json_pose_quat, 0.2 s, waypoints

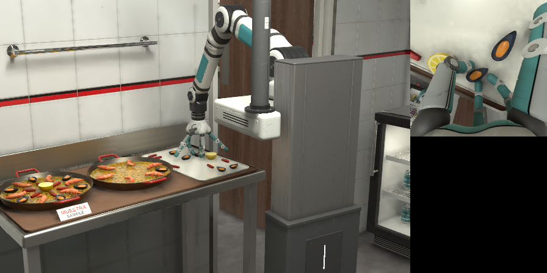R 641 18 25, 0 0 -100, 99 -14 0, 36, tips 0 -26 147, 113 -37 129, 15 21 147, -15 21 147, -112 -37 130. Base. Camera -1373 1090 705, 85 -46 -26, -48 -88 0
{"arm": {"position": [0.641, 0.018, 0.025], "rotation": [0.001, 0.753, 0.658, -0.002], "gripper": 0.036, "thumb": [0.000, -0.026, 0.147], "index": [0.113, -0.037, 0.129], "middle": [0.015, 0.021, 0.147], "ring": [-0.015, 0.021, 0.147], "little": [-0.112, -0.037, 0.130]}, "base": [0.000, 0.000, 0.000]}

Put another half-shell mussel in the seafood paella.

{"arm": {"position": [0.642, 0.017, 0.022], "rotation": [0.001, 0.754, 0.657, -0.001], "gripper": 0.020, "thumb": [0.000, -0.019, 0.147], "middle": [0.009, 0.013, 0.147], "ring": [-0.011, 0.016, 0.147]}, "base": [0.000, -0.001, 0.000]}
